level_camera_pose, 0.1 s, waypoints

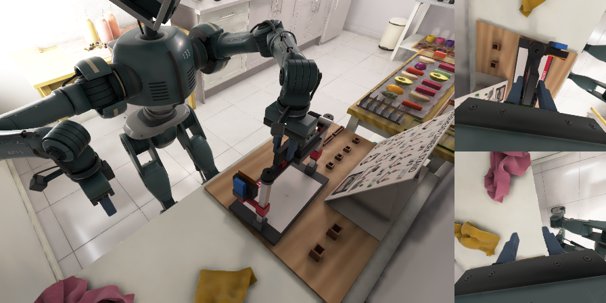R -298 527 341, 0 100 0, -67 0 74, 48. L 144 455 449, 1 100 -1, -73 2 69, 29. Base. Camera 1544, 0 71 70, 100 0 0
R425632335500600500433500574048 L536614362501600499427502569029 B500500500

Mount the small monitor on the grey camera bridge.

R426632335 L536613362501600499428502569029
